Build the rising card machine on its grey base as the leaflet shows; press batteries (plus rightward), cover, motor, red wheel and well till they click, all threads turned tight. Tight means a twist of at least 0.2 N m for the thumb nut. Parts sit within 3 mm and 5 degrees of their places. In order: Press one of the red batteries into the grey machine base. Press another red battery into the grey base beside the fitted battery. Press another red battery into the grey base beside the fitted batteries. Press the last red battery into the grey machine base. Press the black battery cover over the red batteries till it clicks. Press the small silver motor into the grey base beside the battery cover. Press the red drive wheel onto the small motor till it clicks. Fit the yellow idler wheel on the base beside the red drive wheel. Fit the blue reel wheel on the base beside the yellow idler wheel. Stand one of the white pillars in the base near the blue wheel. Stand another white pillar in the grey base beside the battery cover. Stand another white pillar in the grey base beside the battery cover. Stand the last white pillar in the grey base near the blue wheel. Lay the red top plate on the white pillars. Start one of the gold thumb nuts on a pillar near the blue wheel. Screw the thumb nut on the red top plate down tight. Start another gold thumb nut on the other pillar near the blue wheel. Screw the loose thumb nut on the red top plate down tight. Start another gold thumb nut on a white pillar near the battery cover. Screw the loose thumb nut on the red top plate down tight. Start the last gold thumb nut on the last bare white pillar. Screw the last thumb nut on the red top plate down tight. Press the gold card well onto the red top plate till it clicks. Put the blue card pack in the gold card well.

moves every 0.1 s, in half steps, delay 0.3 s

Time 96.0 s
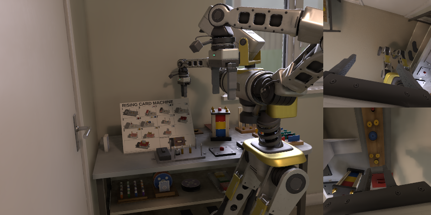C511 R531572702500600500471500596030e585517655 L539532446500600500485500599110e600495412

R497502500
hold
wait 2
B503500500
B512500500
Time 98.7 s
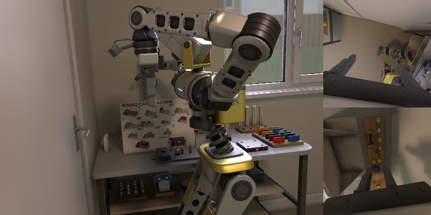C511 R475572693500600500470500595030e531517647 L487532437500600500484500599110e548495404

R499608498
R500612500
R500612500500502500500
R500612500
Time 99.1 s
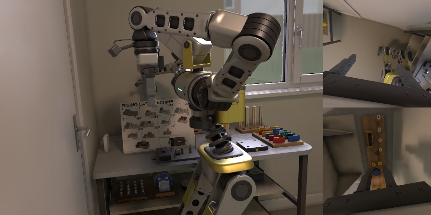C511 R475584693500600500470500595030e530520647 L487532437500600500484500599110e548495404

R500604500
R500592500
R501568502
R501544502
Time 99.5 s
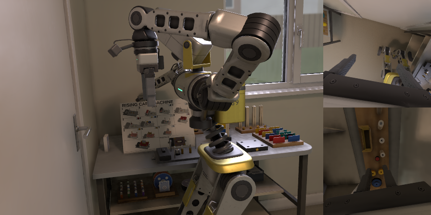C511 R475610693500600500471500596030e524526649 L487532437500600500484500599110e548495404

R500522500
hold
hold
hold
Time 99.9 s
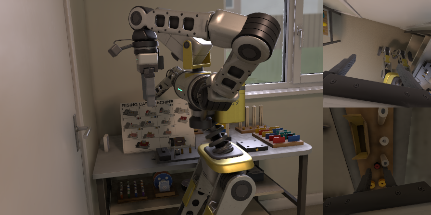C511 R475625693500600500471500596030e517531650 L487532437500600500484500599110e548495404

hold
hold
R503500500
hold
R503500500
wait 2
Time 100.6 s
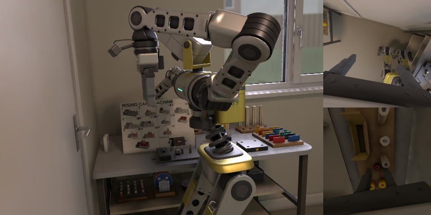C511 R475626693500600500471500596030e517531650 L487532437500600500484500599110e548495404

R500512500
R497522500
R497524500
R500520500
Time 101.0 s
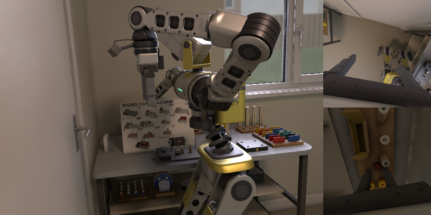C511 R476626693500600500471500596030e517531650 L487532437500600500484500599110e548495404

R500510500
hold
hold
R500500500500500500470
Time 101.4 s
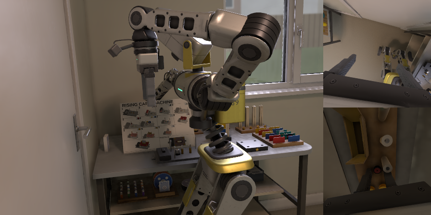C511 R475631693500600500471500596030e514533649 L487532437500600500484500599110e548495404

hold
hold
hold
hold
hold
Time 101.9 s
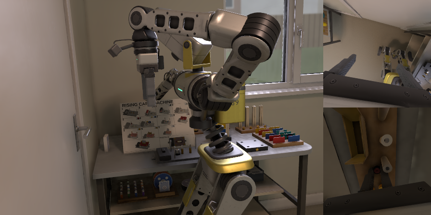C511 R475631693500600500471500596018e514534649 L487532437500600500484500599110e548495404

R500478500
R500452500
R500424500e546476501
R500404500
R500390500
R502384499
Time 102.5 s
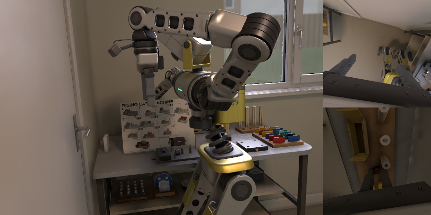C511 R475626693500600500471500596018e517531650 L487532437500600500484500599110e548495404

R502382499
R500382500
R500388500
R500400500
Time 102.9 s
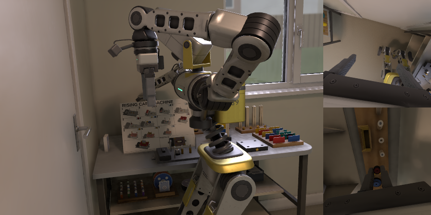C511 R475603693500600500471500596018e527524649 L487533437500600500484500599110e548495404

R500424500
R500452500e502500499
R500478500e500504500
hold
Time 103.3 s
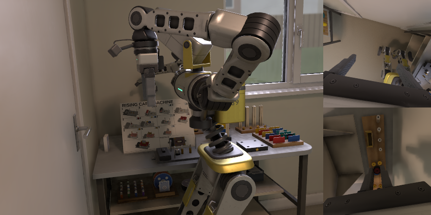C511 R475578693500600500471500596018e531518647 L487533437500600500484500599110e548495404

hold
hold
B496500500
B487500500
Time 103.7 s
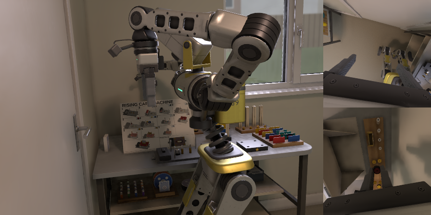C511 R475572693500600500471500596018e531518647 L487533437500600500484500599110e548495404

B474500499
B461500499
B450500499
B443500499
